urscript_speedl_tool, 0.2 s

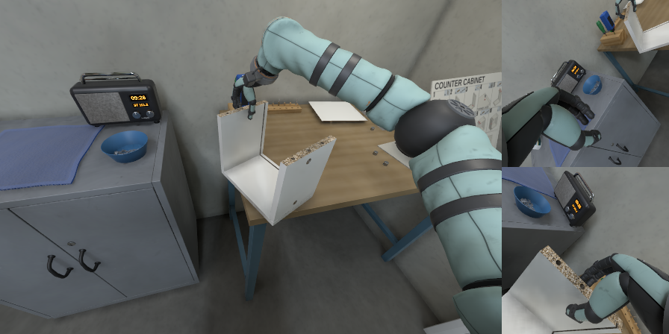R -7 250 494, 0 100 0, -62 0 79, 39, tips 12 14 104, 18 65 105, 4 66 105. L -393 139 134, 0 100 0, -2 0 -100, 18, tips 13 -24 104, 20 -54 105, 5 -54 105. Base. Head -14 32. Camera 442, 3 68 74, 100 -5 0

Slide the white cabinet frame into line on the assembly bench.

speedl(in_tool([0.000, 0.002, 0.103, 0.00, 0.00, 0.00]), a=5) # right
rq_move(130) # right
set_thumb([0.000, 0.000, 0.000]) # right
set_index([0.000, 0.000, 0.000]) # right
set_middle([0.000, 0.000, 0.000]) # right
speedl(in_tool([0.000, 0.000, 0.000, 0.00, 0.00, 0.00]), a=5) # left
rq_move(200) # left
set_thumb([0.000, 0.000, 0.000]) # left
set_index([0.000, 0.000, 0.000]) # left
set_middle([0.000, 0.000, 0.000]) # left
set_base([0.000, 0.000, 0.00])
set_head([0.00, 0.00])
